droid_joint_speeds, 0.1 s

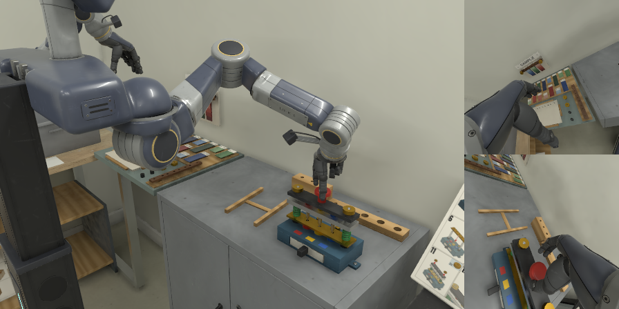R joints -10 109 110 90 -77 -88 -121, 493 -333 1075, 0 0 -100, 75 66 0, 59, tips 14 8 124, 24 82 126, 7 81 125, -10 40 66, -22 39 59. L joints 87 99 -31 117 99 -113 48, 322 330 1303, 0 -1 -100, -97 -26 0, 96, tips 15 12 123, 21 -106 124, 4 -106 125, -13 -107 122, -28 -104 102. Torso joints 667. Base. Camera -253 -840 1555, 60 69 -40, 75 -67 -2

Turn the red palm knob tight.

[-0.16, 0.00, 0.00, 0.07, 0.05, 0.07, 0.05, 0.53, 0.000, 0.000, 0.000, 0.000, 0.000, 0.000, 0.000, 0.000, 0.000, 0.000, 0.000, 0.000, 0.000, 0.000, 0.000, -0.01, 0.00, -0.01, -0.01, -0.01, 0.01, 0.00, 0.00, 0.000, 0.000, 0.000, 0.000, 0.000, 0.000, 0.000, 0.000, 0.000, 0.000, 0.000, 0.000, 0.000, 0.000, 0.000, 0.000, 0.000, 0.000, 0.00]
